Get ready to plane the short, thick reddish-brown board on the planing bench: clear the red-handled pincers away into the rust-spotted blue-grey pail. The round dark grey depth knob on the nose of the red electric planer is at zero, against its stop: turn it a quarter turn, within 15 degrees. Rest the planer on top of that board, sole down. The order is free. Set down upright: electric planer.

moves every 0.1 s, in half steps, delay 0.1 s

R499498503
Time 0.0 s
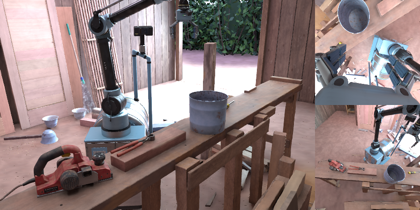C518 R536531664500600500400500495120

R497506495500502500500
R489518481500506500494
R478536462500510500500
R470548446500516500496
R463558434498518501500
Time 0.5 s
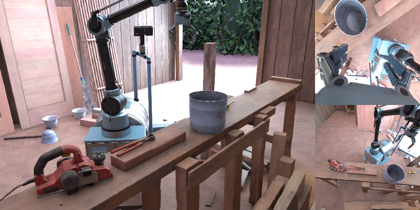C518 R533536658501600501400501500112

R460562428498520501496
R458564425498520501500
R458564425498520501496
R460564424498520501500
R458566425498520501495
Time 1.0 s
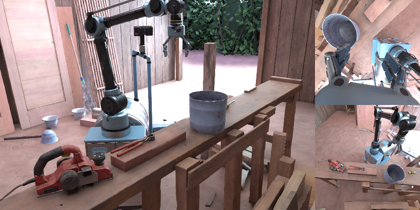C518 R523552639500600501402500517102

R457566423498522501500
R458566425498522501496
R460564424498520501500
R460564424498520501496
R459564422497520502500
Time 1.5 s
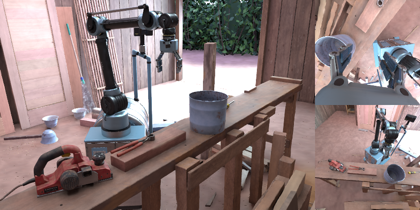C518 R512569619501600501406500535090

R459566422497520502496
R459566422498520501500
R459564422498520501496
R459564422498522501500
R460564424498522501496
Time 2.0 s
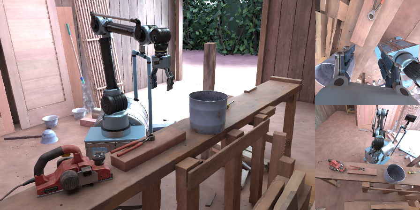C518 R502586599501600501414500551080

R459566422498520501500
R459564422497520502496
R459564422497520502500
R460564424498520501500
R466566434498518501500
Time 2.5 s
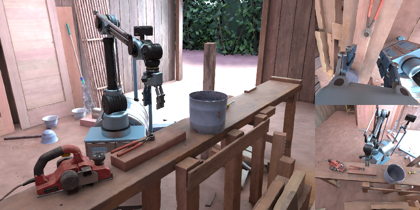C518 R491603579501600500424500566072

R474568448498514501500
R484564470498508501500
R493556483
R498542497
R502528499
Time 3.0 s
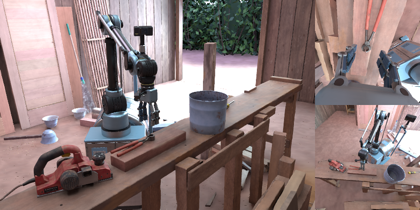C518 R486620570501600500430500572072

R501514502
hold
hold
hold
hold
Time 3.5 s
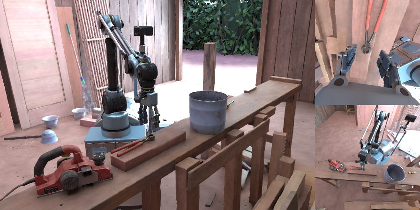C518 R486623570500600500430500572072

hold
R500496504
hold
hold
hold
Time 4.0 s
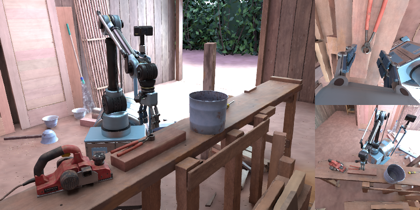C518 R486623570500600500430500572072

R498514497500500500495
R496534493500500500492
R495554491
R496560493
R497556495
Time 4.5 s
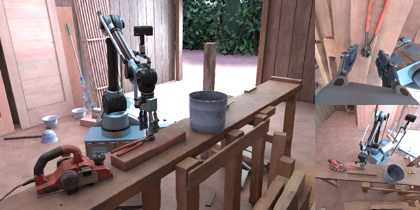C518 R485631568500600500430500572064

R499546498
R499532503
R501520502
R499508503
hold
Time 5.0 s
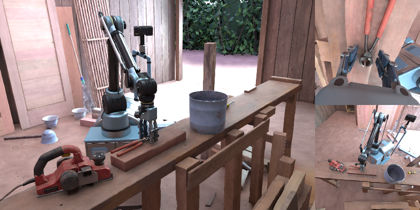C518 R485641568500600500430500572064

hold
R501496502500500500460
R501498502500500500460
R501498502500500500460
R501498502500500500460
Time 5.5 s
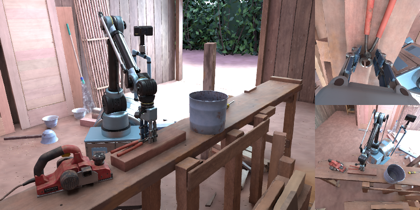C518 R485641568500600500430500572040

R501496502500500500490
R501496502500500500490
R501496502500500500490
hold
hold
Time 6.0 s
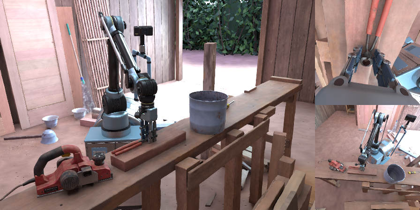C518 R485641568500600500430500572039

hold
hold
hold
R497476499
R493450497
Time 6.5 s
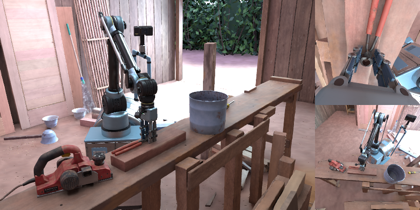C518 R485641568500600500430500572039

R490420494
R489400493
R488388491
R488384491
R488382491
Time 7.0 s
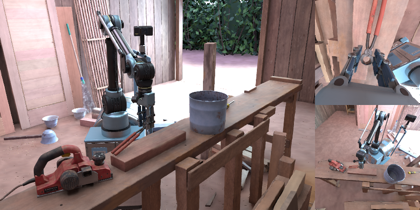C518 R482619565500600500430500572039

R490382492
R497382499
R509382507
R523384519
R535390528
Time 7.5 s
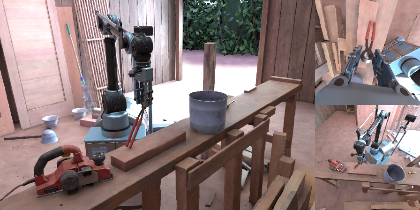C518 R482589564500600500430500572039

R548402541
R559412549
R570424559
R577434564
R582440568
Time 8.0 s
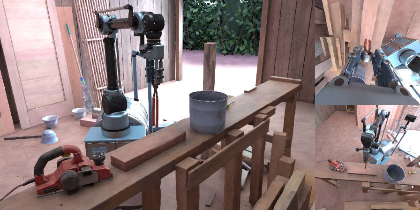C518 R496567576500600500430500572039

R584444567
R583446569
R583448569
R585448568
R585450568
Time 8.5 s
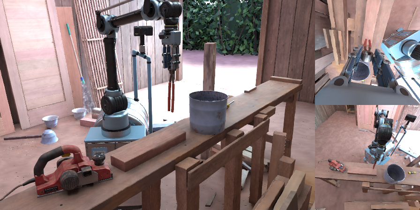C518 R517554592500600500430500572039

R586452570
R587456572
R589464573
R589472573
R592478573
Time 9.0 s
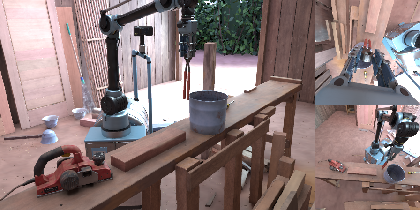C518 R538543610500600500430500572039

R592484573
R586490570
R576496562
R565500550
R552502541
